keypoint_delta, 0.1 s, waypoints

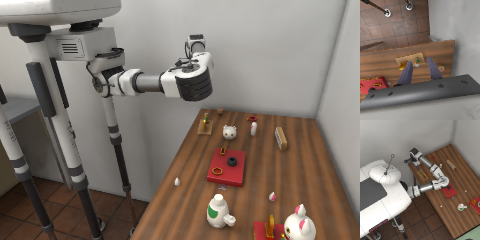R 60 391 982, 0 100 0, 21 0 98, 38. Base. Camera 531, -2 47 88, 100 4 0

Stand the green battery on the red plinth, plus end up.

R542527473500499500500499500 B500500500
